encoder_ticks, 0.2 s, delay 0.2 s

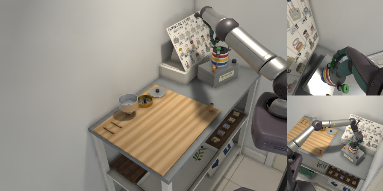R joints 37 73 -50 34 15 66 65, 449 -618 1112, 1 1 -100, -49 -87 -1, 20, tips 14 30 124, 24 65 124, 6 65 124, -10 41 57, -22 40 52. Torso joints 835. Base. Camera 198 854 1769, 39 -71 -59, -90 -42 -8
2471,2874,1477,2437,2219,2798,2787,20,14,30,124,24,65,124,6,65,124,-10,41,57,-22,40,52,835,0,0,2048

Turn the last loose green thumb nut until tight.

2492,2907,1461,2356,2214,2884,2862,26,16,28,123,24,70,125,6,68,124,-10,41,59,-22,39,53,836,0,0,2048
